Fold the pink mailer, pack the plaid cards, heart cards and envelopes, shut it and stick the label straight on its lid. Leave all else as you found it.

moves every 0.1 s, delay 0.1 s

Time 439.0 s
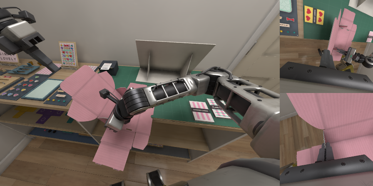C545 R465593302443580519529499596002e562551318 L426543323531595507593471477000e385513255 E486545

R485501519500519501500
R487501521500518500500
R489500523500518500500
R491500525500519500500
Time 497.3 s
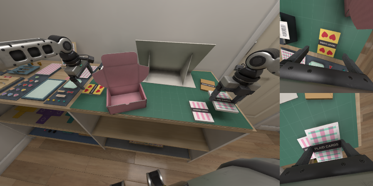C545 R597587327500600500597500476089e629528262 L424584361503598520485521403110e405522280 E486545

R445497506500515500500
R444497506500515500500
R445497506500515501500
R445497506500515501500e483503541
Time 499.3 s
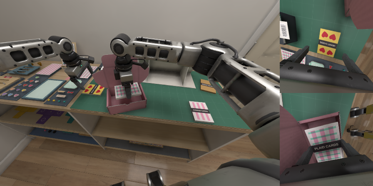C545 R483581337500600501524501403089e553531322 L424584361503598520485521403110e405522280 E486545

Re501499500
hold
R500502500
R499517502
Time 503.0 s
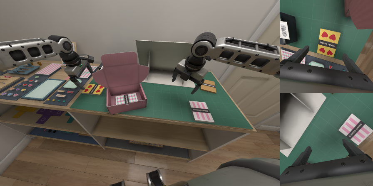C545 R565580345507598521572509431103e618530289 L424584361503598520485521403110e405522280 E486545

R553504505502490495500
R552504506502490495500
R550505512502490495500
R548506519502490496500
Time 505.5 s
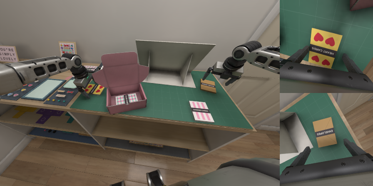C545 R613586364513594531591501459110e624531278 L424603359502599512487512402110e410531283 E486545

L499505487490500502500e509505505
L499506490492500501500e507505502
L499507493495500500476
L499508496
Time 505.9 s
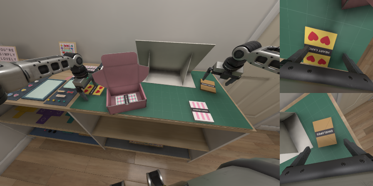C544 R613586364513594531591501459110e624531278 L424603356501600503488503401110e412532285 E486545

hold
hold
L499505497
L499486495
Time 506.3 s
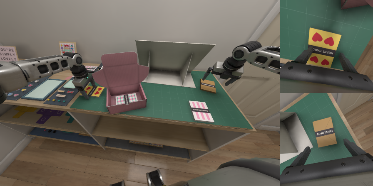C544 R613586364513594531591501459110e624531278 L424602355501600503488503401086e412531285 E486545

L499464491
L493451485499498500500
L486455476500497500500e472469480
L479464468500496500500e466474472
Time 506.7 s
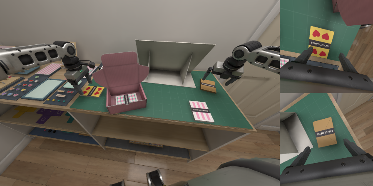C545 R613586364513594531591501459110e624530277 L421586348500600501490501401086e403521279 E486545

L480472462500495500500e465481467
L496482458499494500500e470486467
L517490456499494500500
L532496458500494500500
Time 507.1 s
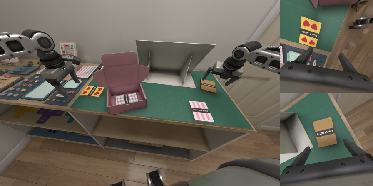C545 R613586364513594531591501459110e624531278 L420577331500600501498501400086e391515265 E486545

L538499461500494500500
L543501469500494500500e501494499
L548502479500494499500e510493510
L551503497499494499500e522494524
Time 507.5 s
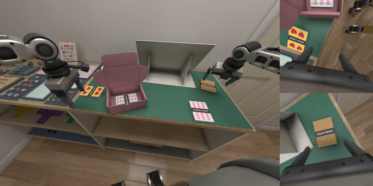C545 R613586364513594531591501459110e624531278 L437577318500600502507502400086e391512264 E486545

L551504513499494499500e532497533
L551505522500494500500e538501536
L550504524501495500500e541503534
L550504524501495500500e543502530
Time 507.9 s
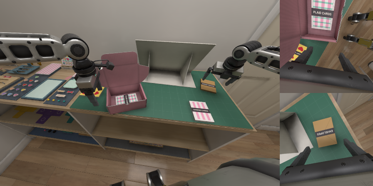C545 R613586364513594531591501459110e624530277 L459579326499600501515502401086e406512278 E486545

L550504524500495499500e546503527
L550504524500495499500
L546504522501495500500
L529502513501497500500
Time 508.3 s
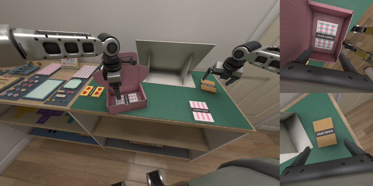C545 R613586364514594531591501459110e624531277 L480580336499600501523501403086e426514289 E486545

L510501505
hold
hold
L479498490500502500503
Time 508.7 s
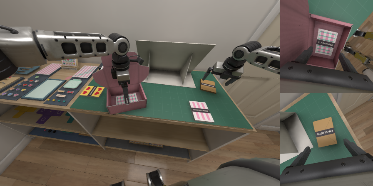C545 R613586364513594531591501459110e624531277 L482581337500600502523502403087e429515290 E486545

L459496481500504500505e457491483
L449495476500505500500e451490477
L451496476500506500503e453494474
L452496476499506500500e456497472
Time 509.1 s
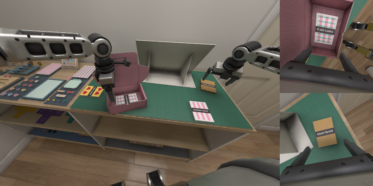C545 R613586364513594531591501459110e624531277 L464579328500600502517502401094e410512281 E486545

L451496476499505500500e459497469
L450497476499505500500e461499466
L451497479499506500505
L452497493499506500500
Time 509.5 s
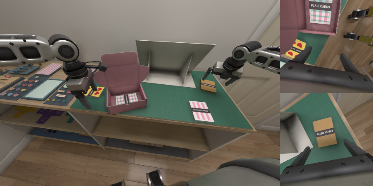C545 R613586364513594531591501459110e624531277 L443578318501600501509501400099e393512266 E486545

L453498509499506501503
L456499525499506501500
L460500534500505500500e504504507
L464501539500505500500e510502513
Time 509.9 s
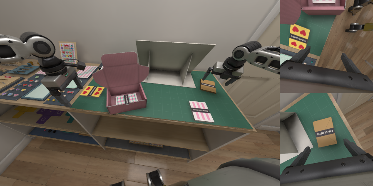C545 R613586364513594531591501459110e624531277 L424577326501600500500500400102e390514263 E486545

L469502541500506501505
L489508544500506501500
L510514546500506500503
L524517546500506500500
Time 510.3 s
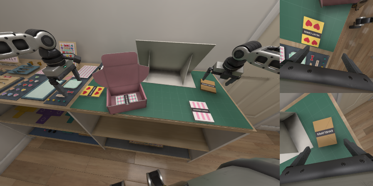C545 R613586364513594531591501459110e624530277 L419581347501600499490499400110e400518275 E486545

L526517542501505501500
L519511526501503501500
hold
hold
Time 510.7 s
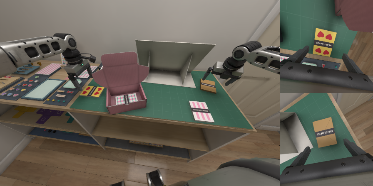C545 R613586364513594531591501459110e624530277 L424584356500600499487499401110e413523285 E486545

hold
hold
hold
L501500500
hold
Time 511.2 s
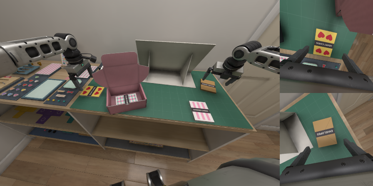C545 R613586364513594531591501459110e624531277 L425584356500600500487500401110e413523285 E486545

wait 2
L501514503
L501527506
L500533507500499500500
L500530506
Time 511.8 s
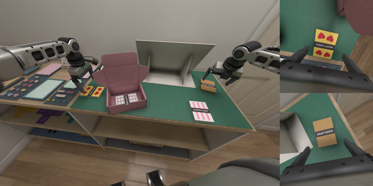C545 R613586364513594531591501459110e624531277 L425592357500600500487500401110e416529287 E486545

L500525503
L500519502
L500516501
L500514500e504504502
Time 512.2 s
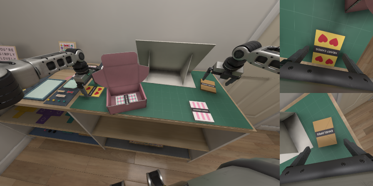C545 R613586364513594531591501459110e624530277 L425602359500600500488500401110e419534288 E486545

L500509500
hold
hold
L500500500500500500476
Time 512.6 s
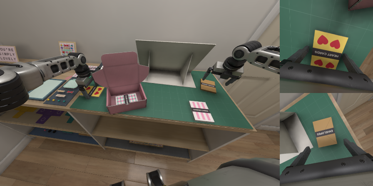C545 R613586364513594531591501459110e624530277 L425605359500600500488500401110e420535288 E486545

hold
hold
hold
L500496499
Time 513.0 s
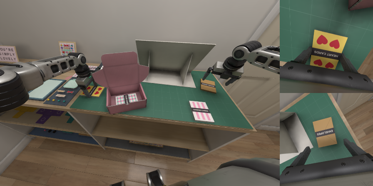C545 R613586364513594531591501459110e624530277 L425605359500600500488500401089e420535288 E486545

L500479497
L499459495
L494452488500498500500
L489457478500497500500
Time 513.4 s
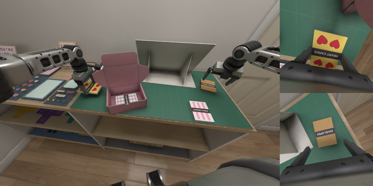C545 R613586364513594531591501459110e624531277 L424591356500600500489500401089e413526285 E486545

L482467469500496500500e460474473
L479475463500496499500e459477467
L484481458500495499500
L495484456500494500500
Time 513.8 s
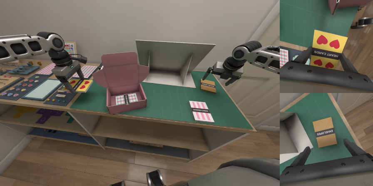C545 R613586364513594531591501459110e624531277 L417578339500600501496501400089e397517272 E486545

L513490457499494500500
L529497461499495500500
L536500463499495500500e493494489
L539500466500495499500e498491494
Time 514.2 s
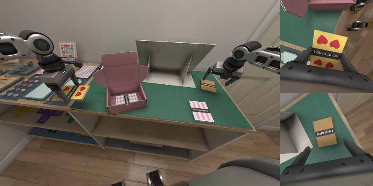C545 R613586364513594531591501459110e624531277 L427577324499600501503501400089e389513262 E486545

L543502477500495499500
L547503491500494500500
L549504507499495500500
L548504517499495500500
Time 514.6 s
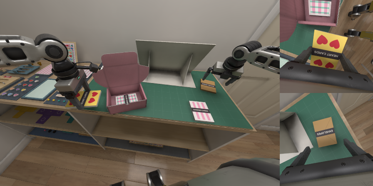C545 R613586364513594531591501459110e624531277 L446578320499600501511501401089e395511269 E486545

L546503522500495499500e537499532
L546503522501495499500e539499529
L546504522501495500500e541502527
L547504523500495500500e544505525
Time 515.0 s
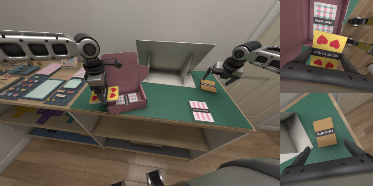C545 R613586364514594531591501459110e624531278 L466579329499600501518501402089e412512282 E486545

L546503523500496500500e545507522
L543503521501496499500e543505517
L527502513e526504509
L510501504501499500500
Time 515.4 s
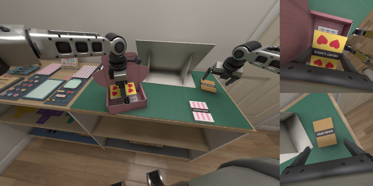C545 R613586364513594531591501459110e624530277 L482581338500600502524502403089e428514290 E486545

hold
L499499500
L499502501
L499515503
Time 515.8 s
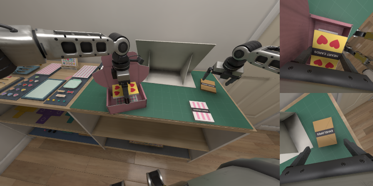C545 R613586364513594531591501459110e624530277 L482581338500600502524502403089e429514290 E486545

L498529504
L499537503
L500536502
L500526500e503512502
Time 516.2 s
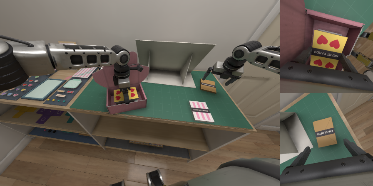C545 R613586364513594531591501459110e624530277 L482595339500600502524502403089e430522291 E486545

L500516500e501505500
L500510500
L500509500
L500506500
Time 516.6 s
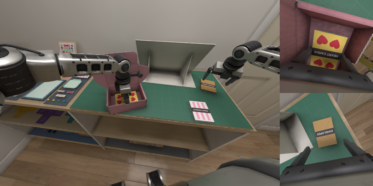C545 R613586364513594531591501459110e624530277 L482600339500600502524502403089e431525292 E486545

L500502500500500500508
hold
hold
hold
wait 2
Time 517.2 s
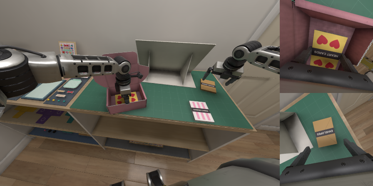C545 R613586364513594531591501459110e624530277 L482601339500600502524502403097e431525292 E486545

L500496500
L499477500
L498457500501499500500
L492450497502496500500e488469493
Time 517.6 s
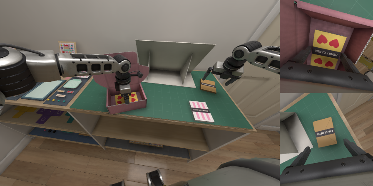C545 R613586364513594531591501459110e624530277 L482594339500600502524502403097e429521291 E486545

L485455494501492500500
L473470490500487500500
L465485488500483499500
L461493486500481499500
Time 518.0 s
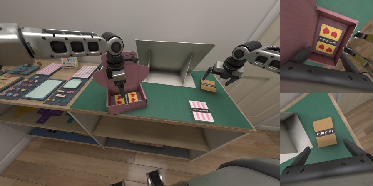C545 R613586364513594531591501459110e624531277 L474578336499600504538504408097e418511285 E486545

L461494486500481500500e468490481
L462494486499481499500e470491480
L464494488499482498495e470494478
L467494491500482495500
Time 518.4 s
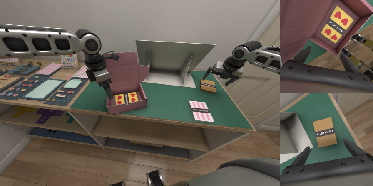C545 R613586364513594531591501459110e624531277 L457576330500600504562503422095e405508276 E486545

L472494494500483492495
L477494496500484490500
L479494497500485489495
L480494498500485489500
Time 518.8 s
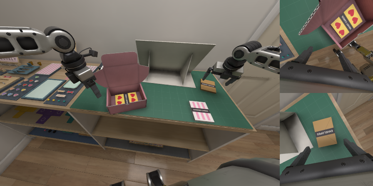C545 R613586364513594531591501459110e624531277 L446573327511599506580494440081e394511267 E486545

L481494499499485489495
L481495499498486488500
L481495499498486487495
L481494499497486488500e486506480
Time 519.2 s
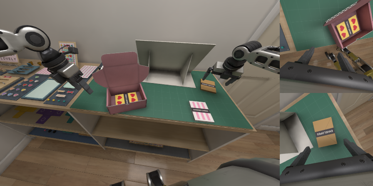C545 R613586364513594531591501459110e624531277 L437571326527596508588479458071e386514258 E486545

L481494498497486488494e489503483
L481494498496486488500e489507483
L482494499496487488500e491508486
L489497500497492492500
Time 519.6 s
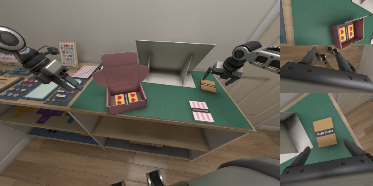C545 R613586364513594531591501459110e624531278 L429568325542590511590461479066e382517251 E486545

L496499500
hold
hold
R502510505500500499500
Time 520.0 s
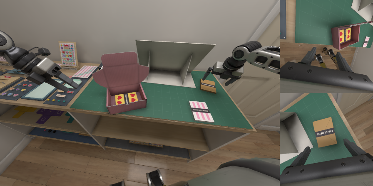C545 R613586364513594531591501459110e624531277 L427568325546588512588456484066e381517250 E486545

R504521511500499499496e496501511
R505527513e495501513
R505524513
R504521509
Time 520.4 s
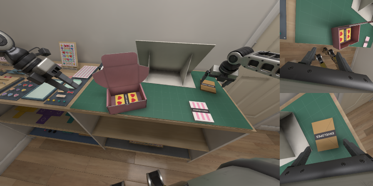C545 R615595369514594531591500460106e621532283 L427568325546588512588456483066e381518250 E486545

R503518506
R502516505
R502514505
R501508503
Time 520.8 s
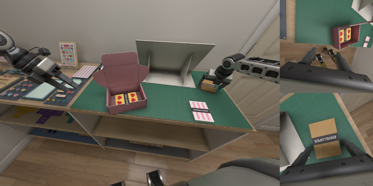C545 R616603372514594531591500460106e619533286 L427568325546588512588456483066e381517250 E486545

hold
hold
R500500500500500500479
hold
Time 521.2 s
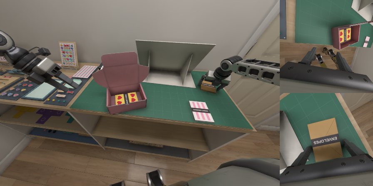C545 R616604372514594531591500460104e619534286 L427568325546588512588456483066e381517250 E486545

hold
hold
R500497499
R496480492
R490463485500501500500
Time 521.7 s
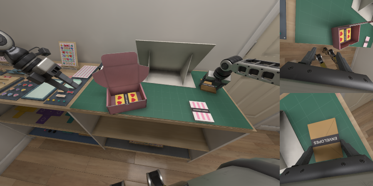C545 R616603371514594531591500460088e620533284 L427568325546588512588456483066e381517250 E486545

R480460477500504500500
R471469471499507500500
R465478469499508501500
R462483468499509501500
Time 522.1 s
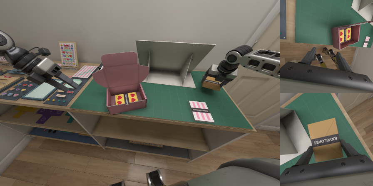C545 R605587359516594530588500452088e624530277 L427568325546588512588456483066e381517250 E486545

R460485468499509501500
R458487471499510501500
R454490479499510501500
R449493488499510501500
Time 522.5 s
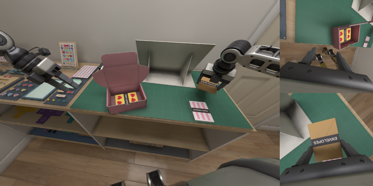C545 R590582348519594527581500442088e624530278 L427568325546588512588456483066e381517250 E486545

R447494494499509501500e482498536
R447495495499509500500e477497539
R447496496500509500500e473497540
R447497496500510501500e469499540
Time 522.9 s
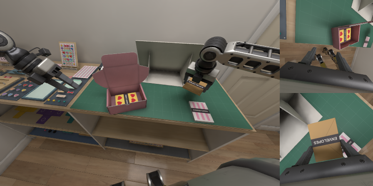C545 R567580345522595523572500431088e614530294 L427568325546588512589457483066e381518250 E486545

R448496496500510501500e465499537
R448495496500509500500e461499537
R448496496500509500500e457498533 Le500499499
R447497496500509500500e454493530
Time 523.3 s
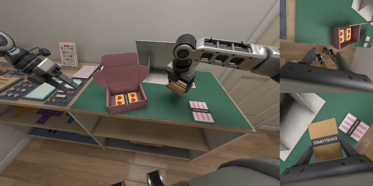C545 R545578343525595520562500421088e597529309 L427568325546588512589457483066e381517250 E486545

R448499496500509500500e452489526
R448501496501509500500e450487522
R448503496501510500500e450487517
R448502496500509500500e446492514
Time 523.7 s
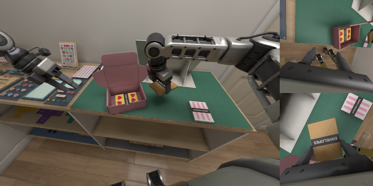C545 R523578341528595516550500414088e575523319 L427568325546588512588457483066e381517250 E486545

R447502496500509500500e447490509
R447502496501509500500e445491505
R448503496502509500500e446497501
R448503496501509500500
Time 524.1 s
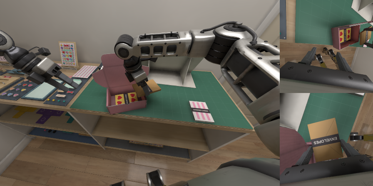C545 R500578339531594513538500407088e551520321 L427568325546588512589457483066e381517250 E486545

R448503496501509500500
R451502496501508499500
R469501497501505500500
hold
